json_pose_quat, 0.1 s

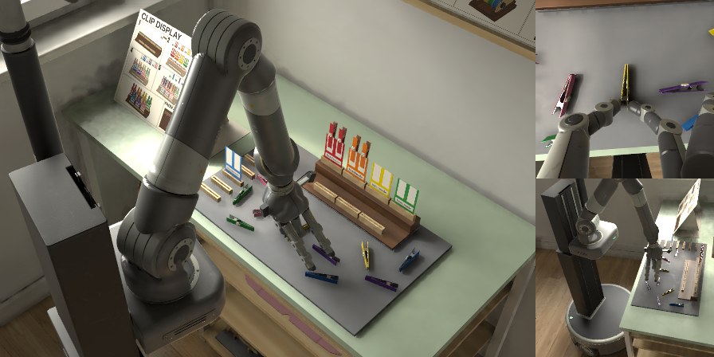R 444 117 33, 14 0 -99, 9 -100 1, 11, tips 0 -19 176, 30 125 157, 0 15 178, -30 125 157. Base. Camera -231 -852 1361, 38 61 -69, 84 -54 0
{"arm": {"position": [0.444, 0.117, 0.033], "rotation": [0.004, 0.997, 0.047, 0.069], "gripper": 0.011, "thumb": [0.000, -0.019, 0.176], "index": [0.030, 0.125, 0.157], "middle": [0.000, 0.015, 0.178], "ring": [-0.030, 0.125, 0.157]}, "base": [0.000, 0.000, 0.000]}

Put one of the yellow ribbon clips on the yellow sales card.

{"arm": {"position": [0.444, 0.116, 0.033], "rotation": [0.006, 0.997, 0.047, 0.068], "gripper": 0.000, "thumb": [0.000, -0.008, 0.172], "index": [0.030, 0.122, 0.160], "middle": [0.000, -0.001, 0.170], "ring": [-0.030, 0.120, 0.161]}}
